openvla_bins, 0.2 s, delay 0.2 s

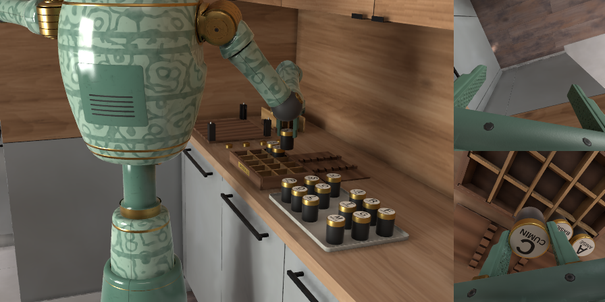R 211 -62 1972, 0 96 29, -89 -13 43, 47. L -533 -333 2079, -1 95 30, -98 -7 19, 110. Base. Camera 674, 1 -95 -30

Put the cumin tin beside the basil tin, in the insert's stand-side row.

128 128 128 128 128 128 94 128 128 128 128 128 128 255 128 128 128
